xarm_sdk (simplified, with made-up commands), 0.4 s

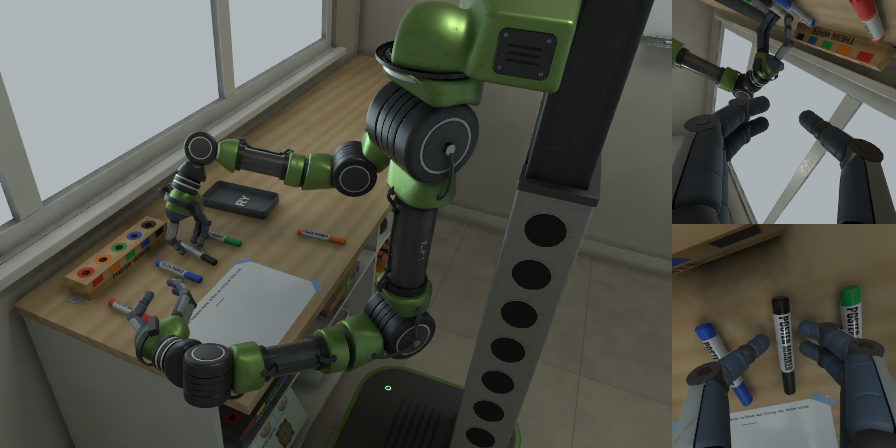R 628 83 783, 0 0 -100, -22 -98 0, 28, tips 0 -23 145, 12 23 146, -12 23 146. L 492 341 892, 61 -79 0, 76 59 -26, 29, tips 0 24 145, 12 -22 146, -12 -22 146. Base. Camera -69 916 1583, 30 -76 -57, -92 -39 4
right.set_servo_cartesian([628.3, 83.1, 783.5, -179.9, 0.2, -12.5])
right.set_gripper_position(192)
right.move_thumb(0.0, -22.9, 145.4)
right.move_index(11.5, 22.6, 146.2)
right.move_middle(-11.5, 22.6, 146.2)
left.set_servo_cartesian([492.2, 340.6, 891.8, -90.0, 74.8, -142.1])
left.set_gripper_position(198)
left.move_thumb(0.0, 23.9, 145.1)
left.move_index(11.5, -22.5, 146.4)
left.move_middle(-11.5, -22.5, 146.4)
base.move(0.0, 0.0, 0.0)

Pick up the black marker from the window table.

right.set_servo_cartesian([628.1, 82.8, 772.9, -179.8, 0.1, -12.5])
right.set_gripper_position(96)
right.move_thumb(0.0, -14.5, 145.3)
right.move_index(11.5, 15.8, 146.2)
right.move_middle(-11.5, 15.8, 146.2)
left.set_servo_cartesian([492.1, 340.6, 891.6, -90.1, 74.9, -142.2])
left.set_gripper_position(201)
left.move_thumb(0.0, 23.9, 144.8)
left.move_index(11.5, -22.6, 146.4)
left.move_middle(-11.5, -22.6, 146.4)
